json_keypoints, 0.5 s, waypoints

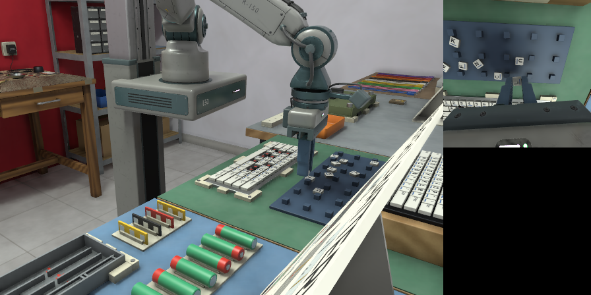R 538 -310 50, 1 0 -100, 2 -100 0, 16. Base. Camera 712 -971 324, -45 83 -33, 88 48 1
{"arm": {"points": [536.7, -310.7, 170.3, 537.2, -292.3, 50.4, 538.0, -328.6, 50.3]}, "base": [0.0, 0.0, 0.000]}

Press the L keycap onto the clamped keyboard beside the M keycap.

{"arm": {"points": [469.0, -299.0, 168.7, 483.5, -288.6, 48.8, 455.1, -308.7, 48.6]}, "base": [-0.1, 0.0, 0.000]}
